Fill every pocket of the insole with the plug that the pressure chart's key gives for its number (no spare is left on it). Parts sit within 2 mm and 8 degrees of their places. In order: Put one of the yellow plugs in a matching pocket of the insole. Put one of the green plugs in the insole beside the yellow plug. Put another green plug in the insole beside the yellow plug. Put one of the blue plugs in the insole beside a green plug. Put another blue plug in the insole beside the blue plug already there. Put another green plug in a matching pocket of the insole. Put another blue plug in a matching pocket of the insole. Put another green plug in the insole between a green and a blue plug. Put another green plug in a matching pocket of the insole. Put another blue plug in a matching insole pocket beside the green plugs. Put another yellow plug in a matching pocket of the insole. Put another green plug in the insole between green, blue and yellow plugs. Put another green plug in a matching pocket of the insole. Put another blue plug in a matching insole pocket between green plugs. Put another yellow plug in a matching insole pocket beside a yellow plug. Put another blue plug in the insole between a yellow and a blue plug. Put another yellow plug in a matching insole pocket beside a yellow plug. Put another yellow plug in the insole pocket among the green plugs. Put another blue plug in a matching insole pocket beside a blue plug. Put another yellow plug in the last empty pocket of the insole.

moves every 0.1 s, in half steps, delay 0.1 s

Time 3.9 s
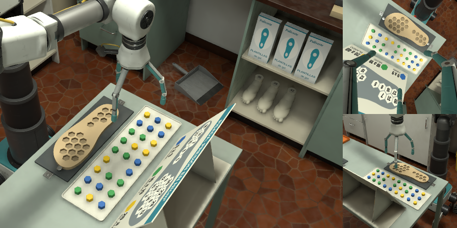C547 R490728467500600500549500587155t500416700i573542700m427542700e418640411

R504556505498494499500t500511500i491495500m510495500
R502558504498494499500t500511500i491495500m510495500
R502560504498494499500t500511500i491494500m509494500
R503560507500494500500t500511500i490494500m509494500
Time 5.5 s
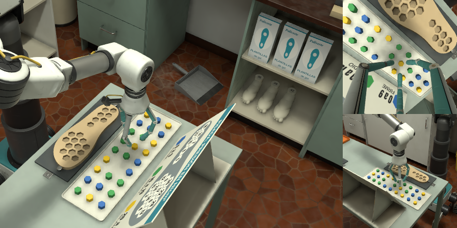C547 R492772468500600500536500593039t500474700i522513700m478513700e423665417

R498518503500496500500t500509498i491495497m509495497e502502504
R501508503t500501500i498499500m502499500e499502502
Re498500499
hold
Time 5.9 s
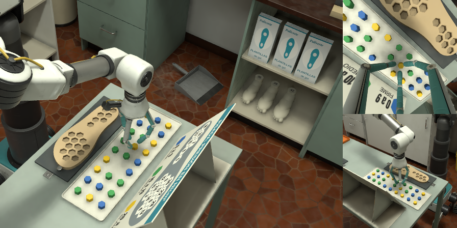C547 R492776469500600500534500594027t500480699i517510699m483510699e424667419

Rt500499500
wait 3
R499496502
R498496503
hold
hold
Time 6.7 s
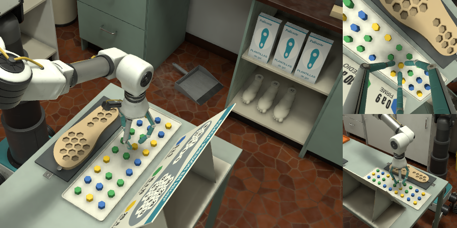C547 R492776469500600500534500594031t500478700i519511700m481511700e424666419

hold
R505504508500498500500
R510510511500496500500
R510510511
hold
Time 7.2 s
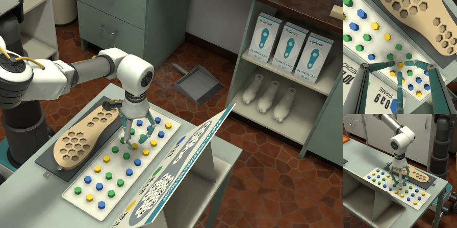C547 R492777469500600500533500595031t500478700i519511700m481511700e425667419

hold
hold
R498516503t500503500i497498500m503498500
R499530502t500505500i495497500m505497500
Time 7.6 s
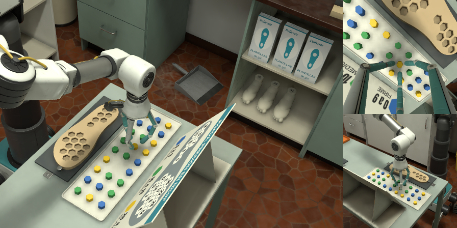C547 R493778470500600500532500595031t500478700i519511700m481511700e425668420

Rt500505500
Rt500505500i495497500m505497500
Rt500505500i495497500m505497500
Rt500505500i495497500m505497500
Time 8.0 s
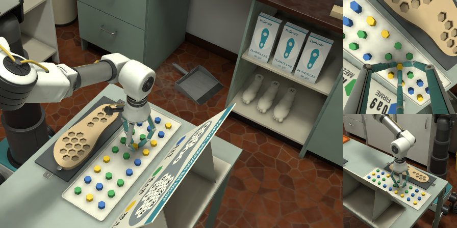C547 R493781470500600500532500595018t500484700i513508700m487508700e426670421

Rt500502499i497498499m503498499
Rt500506497i492495496m508495496
Rt500508497i489494495m511494495
R499496502i490494496
